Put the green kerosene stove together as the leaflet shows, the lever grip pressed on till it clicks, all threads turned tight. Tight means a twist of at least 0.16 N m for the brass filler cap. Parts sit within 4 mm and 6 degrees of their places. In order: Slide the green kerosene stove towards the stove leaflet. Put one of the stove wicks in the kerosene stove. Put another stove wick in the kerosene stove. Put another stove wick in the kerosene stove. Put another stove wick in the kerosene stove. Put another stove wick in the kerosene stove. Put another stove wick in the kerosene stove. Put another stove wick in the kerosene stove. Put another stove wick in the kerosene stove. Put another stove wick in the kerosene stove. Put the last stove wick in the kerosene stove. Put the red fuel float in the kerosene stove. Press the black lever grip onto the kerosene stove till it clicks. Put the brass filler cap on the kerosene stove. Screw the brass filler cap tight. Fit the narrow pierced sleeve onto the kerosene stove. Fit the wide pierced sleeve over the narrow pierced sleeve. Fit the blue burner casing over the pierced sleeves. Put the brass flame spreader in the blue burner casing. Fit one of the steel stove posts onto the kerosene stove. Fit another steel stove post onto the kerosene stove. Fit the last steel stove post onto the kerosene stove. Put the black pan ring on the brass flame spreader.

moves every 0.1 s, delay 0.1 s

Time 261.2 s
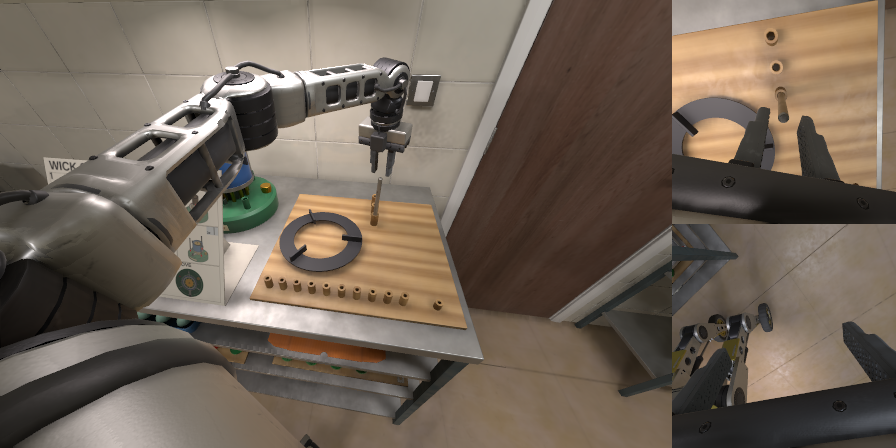C541 R606568222500600500584500446110e604541156 L528571386508599515586500449029e466520334 E533541

hold
L500510500
L500520499
L499524500
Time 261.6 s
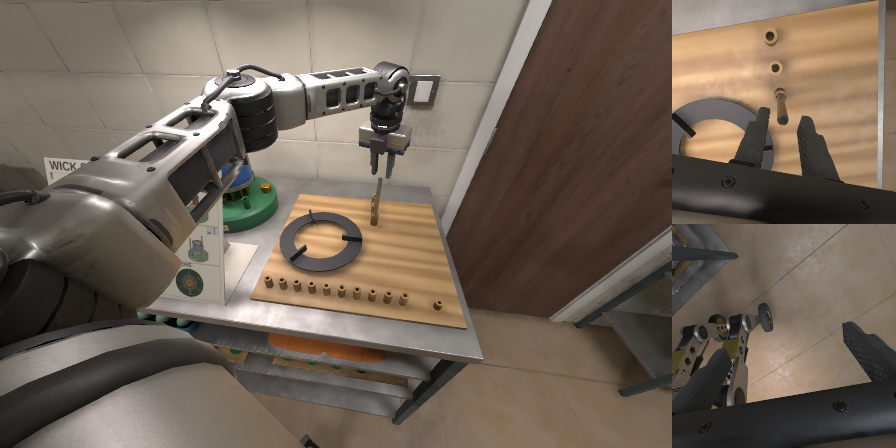C541 R606568222500600500584500446110e604541156 L528574386509599515586500450029e466521335 E533541

L499520500
L500512500
hold
hold
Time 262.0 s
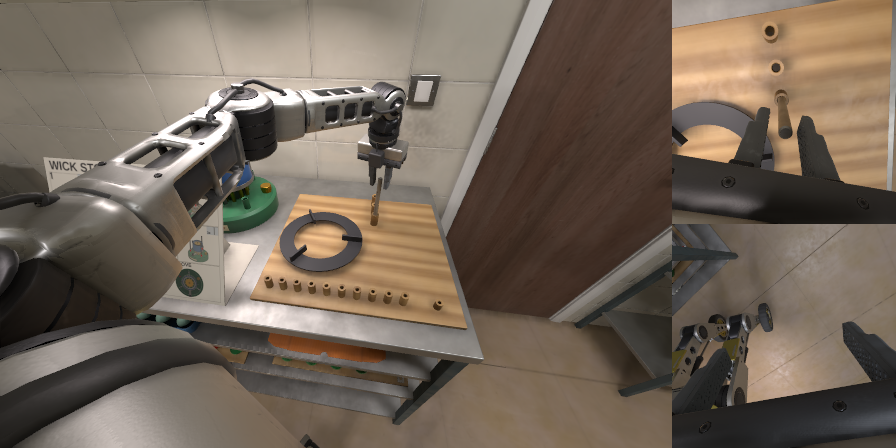C541 R606568222500600500584500446110e604541156 L528581386509599515586500450029e465525335 E533541

L500500500500500500479
hold
hold
hold
